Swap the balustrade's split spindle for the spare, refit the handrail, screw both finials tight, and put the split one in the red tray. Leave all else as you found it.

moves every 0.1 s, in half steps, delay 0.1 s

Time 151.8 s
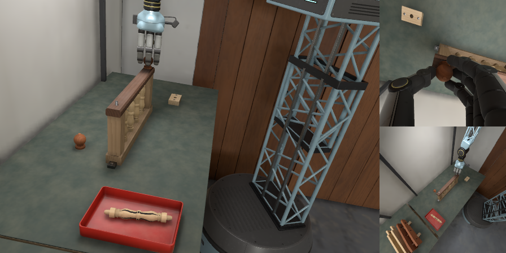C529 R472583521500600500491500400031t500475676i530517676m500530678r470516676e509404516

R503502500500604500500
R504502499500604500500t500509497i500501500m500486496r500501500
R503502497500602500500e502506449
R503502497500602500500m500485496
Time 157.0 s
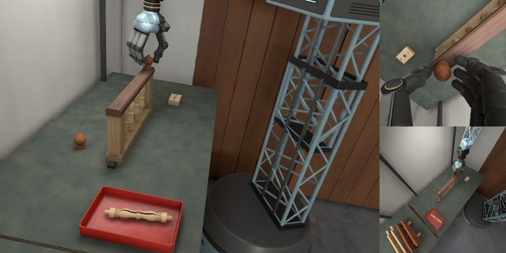C529 R472583520500600501438500421046t500464676i530533678m500534678r470533678e509405508

R500500500500394500500
R500500500500394500500
R499500498500392500500
R500498500500392500500
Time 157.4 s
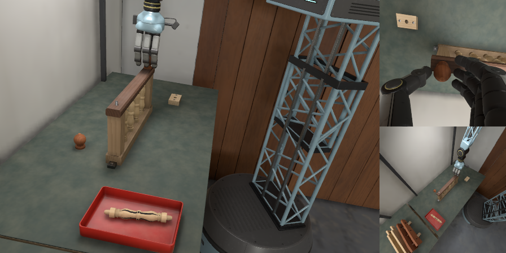C529 R472583520500600500505500400046t500464676i530533678m500534678r470533678e509405516

R500498503500394500500e501500536
R501500502500394500500
R500500497500392500500
R500500500500394500500
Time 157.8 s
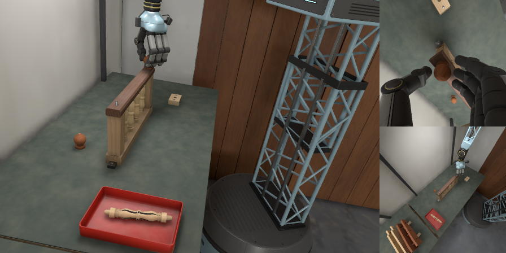C529 R472583520500600500583500445046t500464676i530533678m500534678r470533678e509405527

R500502503500428500500t500504500i500497500m500496500r500496500
R500504500t500507500i500493500m500492500r500493500
R500502497500504500500t500510500i500490500m500490500r500490500
R502500499500516500500t500501500i500499500m500499500r500499500
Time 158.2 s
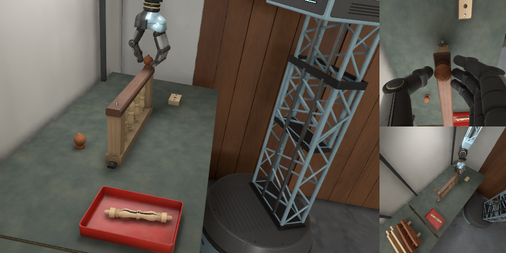C529 R472583520500600500596500473035t500470676i530527678m500528678r470527678e509405531

R501500502500526500500t500508498i500498499m500496499r500497499
R500500500500536500500t500519492i500493497m500490496r500493497
R500500500500560500500t500529487i500486495m500484494r500486495
R502500499500588500500t500527488
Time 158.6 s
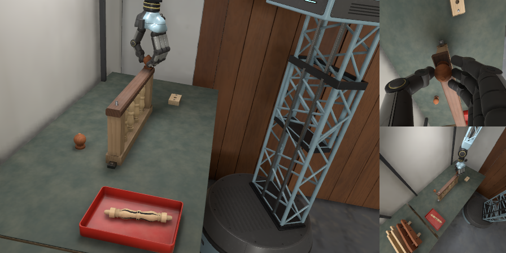C529 R472584521500600500584500445031t500474674i530520675m500528678r470519675e508405528

R503498497500604500500t500527489i500491498m500480494r500491498
R505496496500608500500m500478494
R505496496500608500500m500477494r500497500e502496449
R503498495500608500500
